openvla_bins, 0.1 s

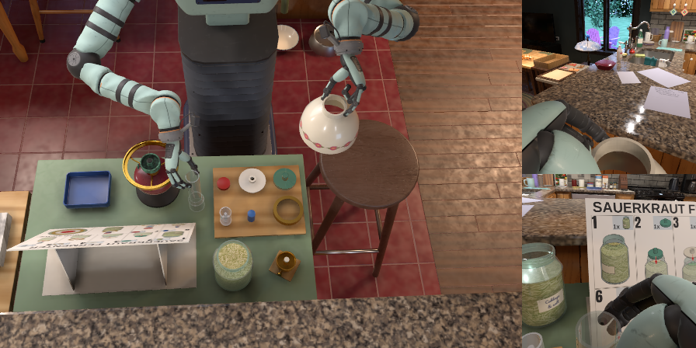R -190 13 1397, 55 63 55, -47 78 -42, 31, tips 13 16 104, 18 59 105, 3 59 105. L 173 -158 1174, -50 79 36, -75 -60 27, 33, tips 12 -7 104, 12 -69 105, 5 -38 52. Base. Camera 1432, 4 -45 -89

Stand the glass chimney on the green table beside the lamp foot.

128 128 128 128 128 128 51 128 128 128 128 128 128 128 128 128 128 128 128 128 128 128 57 128 128 128 128 128 128 128 128 128 128 128 128
